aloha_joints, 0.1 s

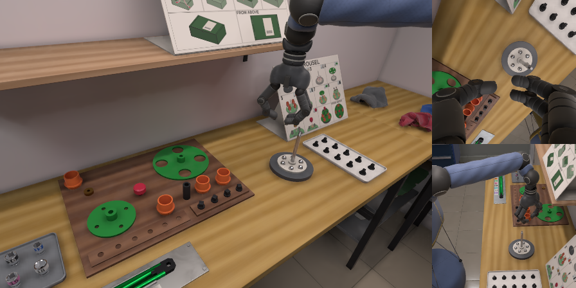R joints 143 25 -133 90 -76 47 -74, 794 -225 188, -1 0 -100, -80 -59 1, 24, tips 0 -24 159, 15 22 160, -15 22 161. Torso joints 360. Base. Camera 262 327 574, 71 -43 -55, -48 -87 6
[2.494, 0.429, -2.328, 1.567, -1.328, 0.813, -1.297, 0.16, 0.000, -0.024, 0.159, 0.015, 0.022, 0.160, -0.015, 0.022, 0.161, 0.360, 0.000, 0.000, 0.000]

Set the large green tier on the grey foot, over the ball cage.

[2.494, 0.430, -2.328, 1.567, -1.328, 0.813, -1.297, 0.41, 0.000, -0.050, 0.176, 0.015, 0.051, 0.178, -0.015, 0.051, 0.178, 0.360, 0.000, 0.000, 0.000]
